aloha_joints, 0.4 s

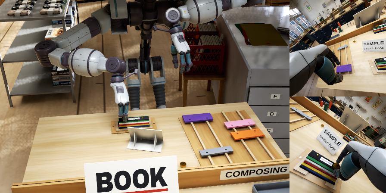R joints 86 59 -71 119 -136 75 -117, 697 -238 76, 0 0 -100, 100 -5 0, 15, tips 21 34 153, 24 82 155, 9 55 87. L joints 139 38 -105 128 72 -90 109, 600 63 269, 0 -1 -100, -94 -34 0, 38, tips 21 -29 153, 30 -87 155, 6 -87 155. Torso joints 486. Base. Camera 2137 -360 1022, -85 14 -50, 17 99 -2
[2.422, 0.658, -1.827, 2.236, 1.263, -1.577, 1.908, 0.32, 0.021, -0.029, 0.153, 0.030, -0.087, 0.155, 0.006, -0.087, 0.155, 1.499, 1.030, -1.234, 2.070, -2.373, 1.307, -2.033, 0.12, 0.021, 0.034, 0.153, 0.024, 0.082, 0.155, 0.009, 0.055, 0.087, 0.486, 0.000, 0.000, 0.000]

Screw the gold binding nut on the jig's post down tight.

[2.422, 0.658, -1.827, 2.237, 1.263, -1.577, 1.908, 0.32, 0.021, -0.029, 0.153, 0.030, -0.088, 0.155, 0.006, -0.087, 0.155, 1.499, 1.030, -1.234, 2.069, -2.372, 1.308, -2.033, 0.01, 0.003, 0.044, 0.153, 0.042, 0.073, 0.154, 0.009, 0.055, 0.087, 0.486, 0.000, 0.000, 0.000]
